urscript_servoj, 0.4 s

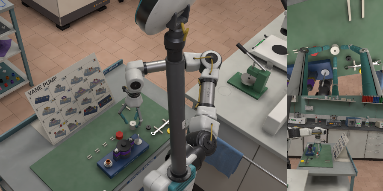R joints 139 56 -122 115 -71 83 3, 464 -208 55, 0 0 -100, -66 -75 0, 46, tips 0 -29 200, 25 14 200, -25 15 200. Torso joints 210. Camera -281 596 1375, 45 -53 -72, -73 -68 5
servoj([2.4345, 0.9748, -2.1332, 2.0110, -1.2356, 1.4441, 0.0610])
rq_move(189)
set_thumb([0.000, -0.029, 0.200])
set_index([0.025, 0.014, 0.200])
set_middle([-0.025, 0.015, 0.200])
set_torso([0.210])

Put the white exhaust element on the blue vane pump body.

servoj([2.4157, 0.9770, -2.1377, 2.0188, -1.2547, 1.4263, 0.0670])
rq_move(191)
set_thumb([0.000, -0.028, 0.200])
set_index([0.024, 0.013, 0.200])
set_middle([-0.024, 0.014, 0.200])
